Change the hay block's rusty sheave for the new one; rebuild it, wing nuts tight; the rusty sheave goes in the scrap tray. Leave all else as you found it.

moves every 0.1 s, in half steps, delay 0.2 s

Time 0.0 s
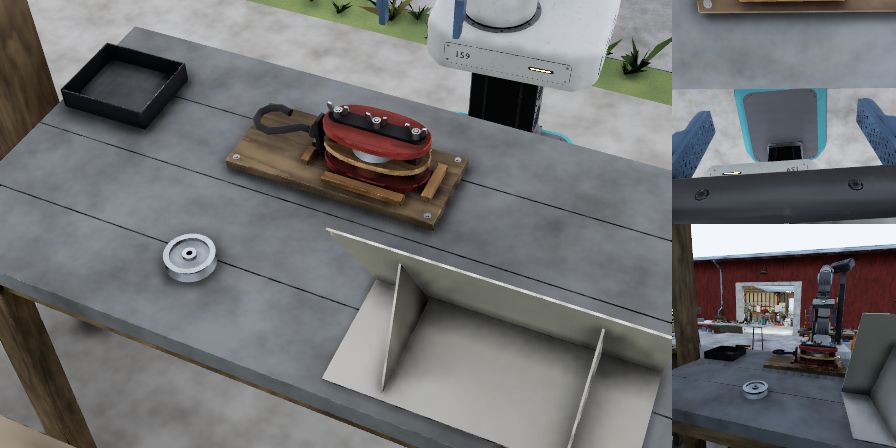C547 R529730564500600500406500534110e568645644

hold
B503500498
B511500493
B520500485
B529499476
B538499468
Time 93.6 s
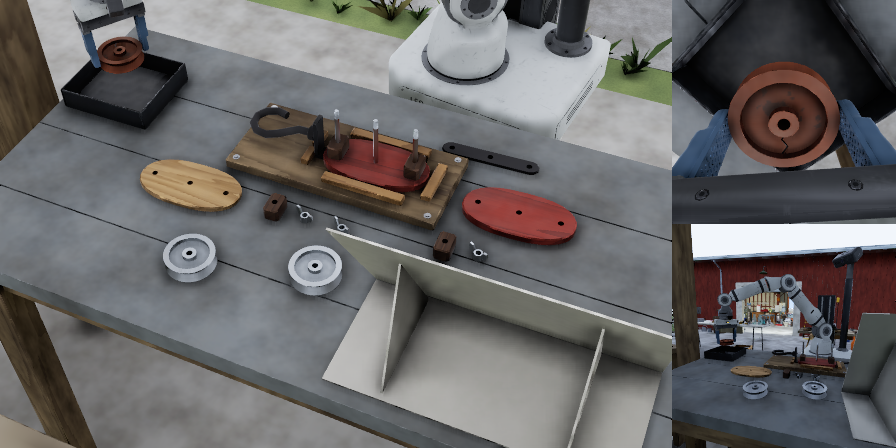C547 R399762590501600500413500451079e485673606

hold
hold
hold
R500504498
R498516498
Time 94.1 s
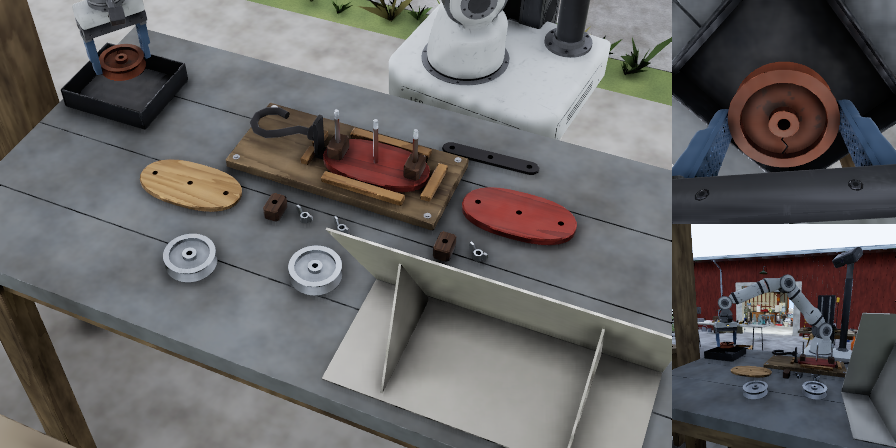C547 R399764590501600500413500451079e485673605

R498534498
R498544498
R500540498
R500530500
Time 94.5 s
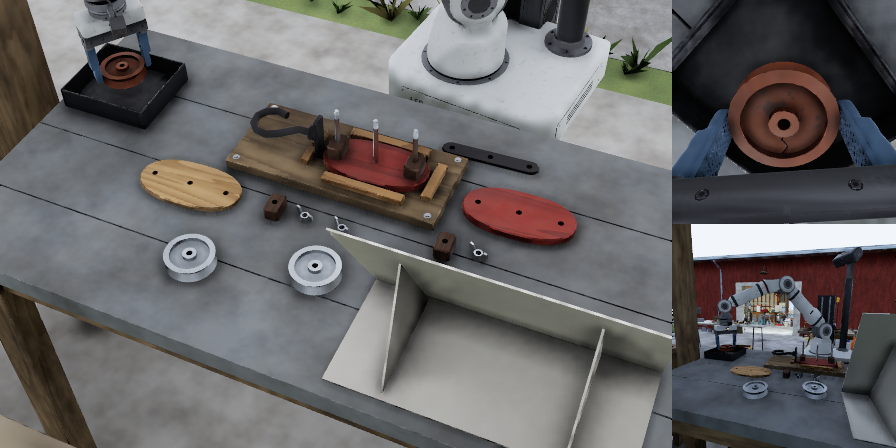C547 R399771589501600500413500451079e482675605

R500520500
R502514500
R502506500
hold
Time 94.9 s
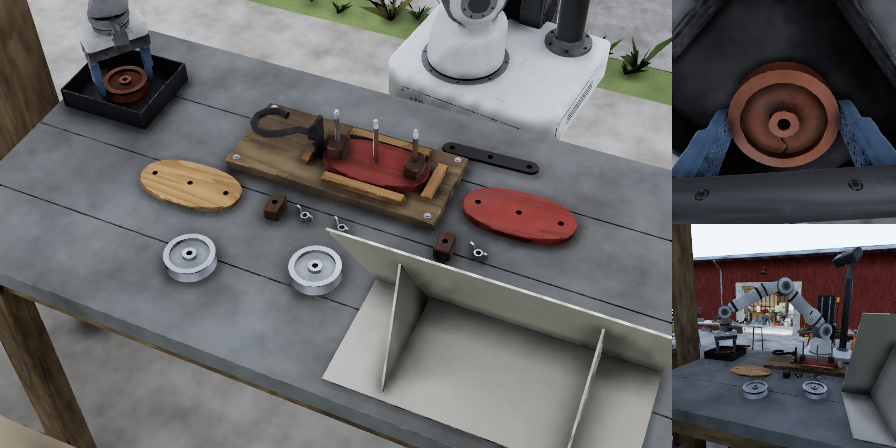C547 R398776589500600500413500451079e481677605

hold
R500502500500500500510
R500500500500500500509
hold
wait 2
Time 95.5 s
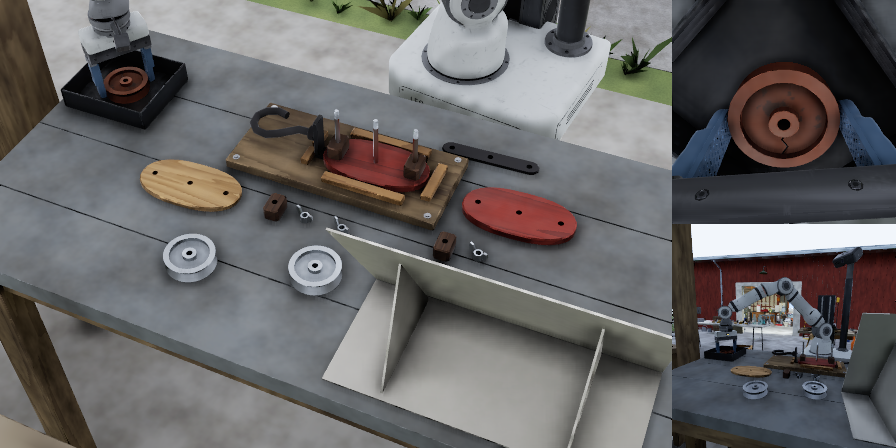C547 R399776589500600500413500451088e481677604

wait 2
R500484500
R502468498500500500508
R507450485500498500500
R513444468500494500500
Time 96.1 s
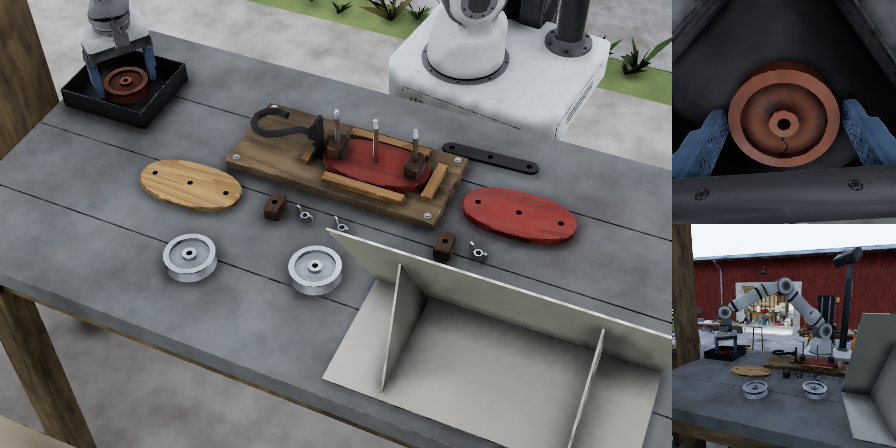C547 R399774589500600500413500451088e482676605

R520460447500488500500
R528484430500484500500
R535498414500482500500
R540500402500482500500
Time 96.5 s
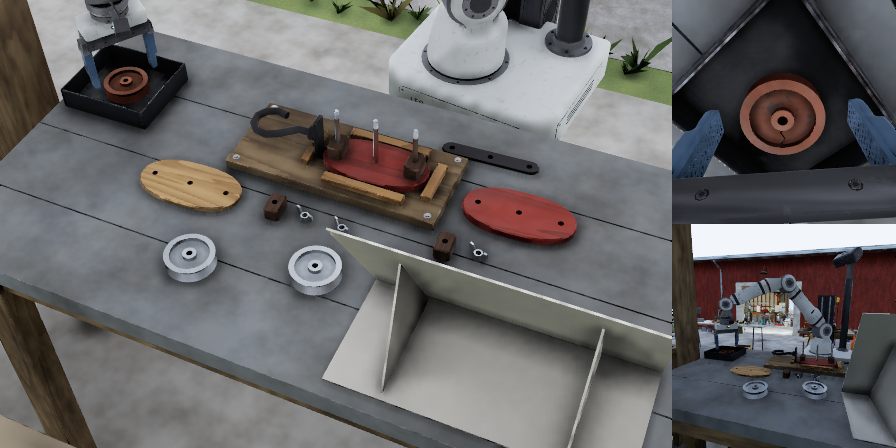C547 R402765580500600500416500446096e486672600

R541498398500482500500
R539498396500482500500
R541500396500482500500
R541500396500482500500
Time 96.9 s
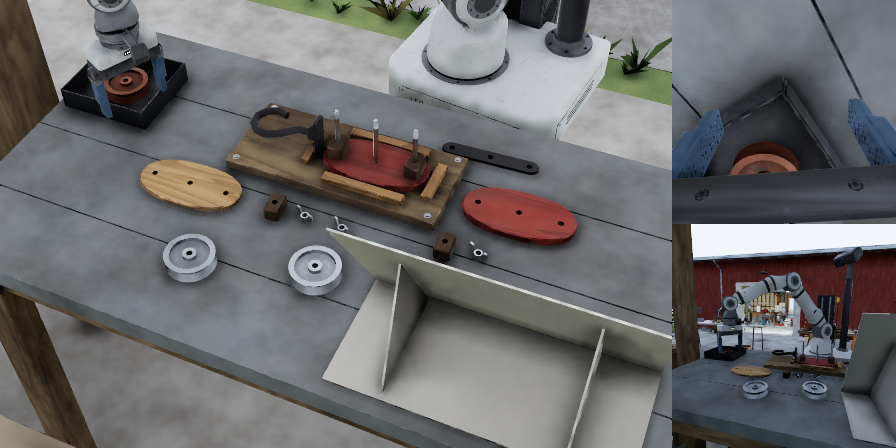C547 R410765559500600500424500435096e491671591

R541500398498484500500
R541500398498484500500
R541500398500482500500
R541500398500482500500
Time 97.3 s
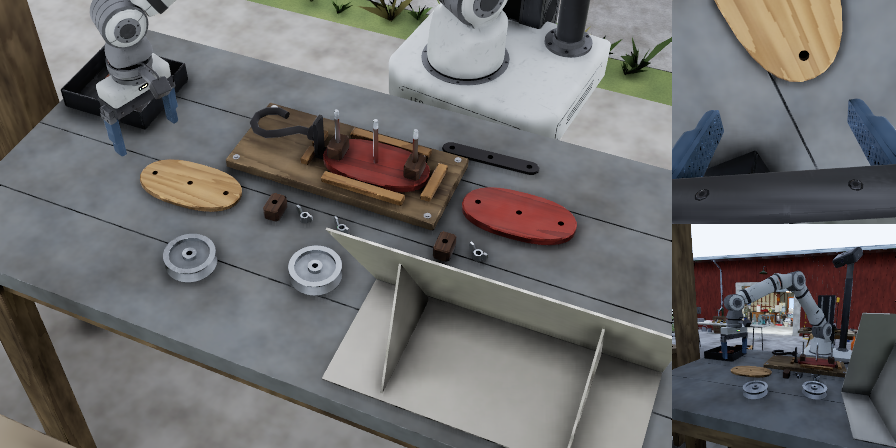C547 R419765537500600500433500426096e494673580

R541498398498482500500
R541500398498482500500
R539500398500478500500
R540502402500474500500
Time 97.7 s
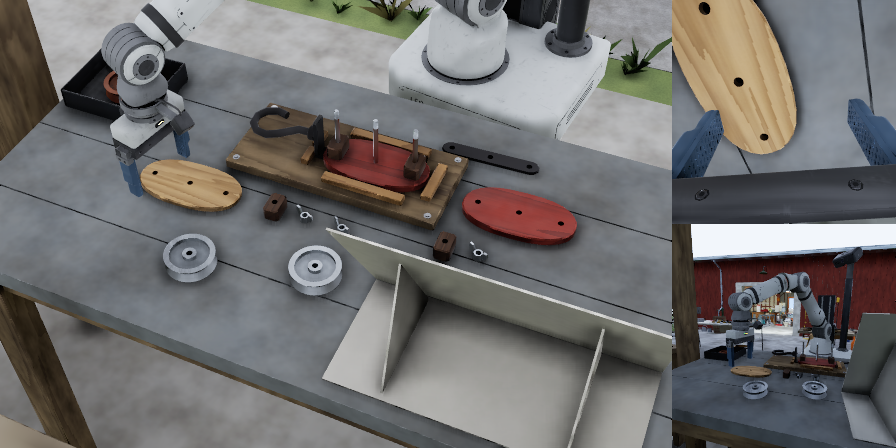C547 R428765515500600500444500417096e496677569

R537502408498480500500
R532502419498490500500
R523506442
R514508464500498500500
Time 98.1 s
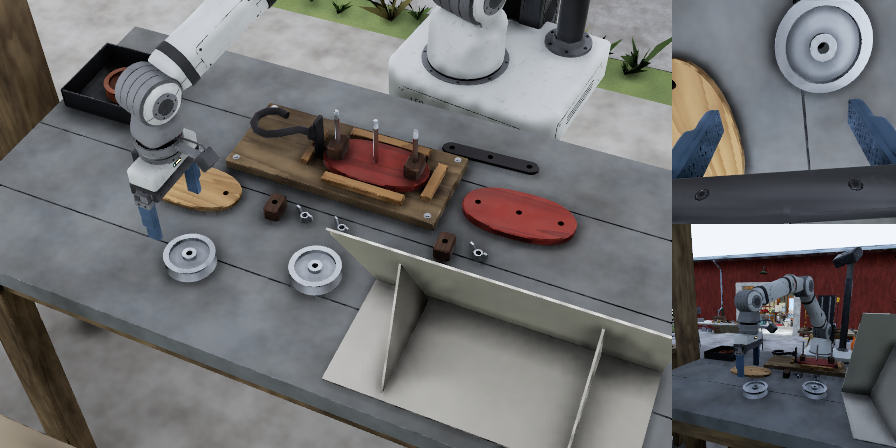C547 R436765494500600500457500410096e498685558

R508504483
hold
hold
hold
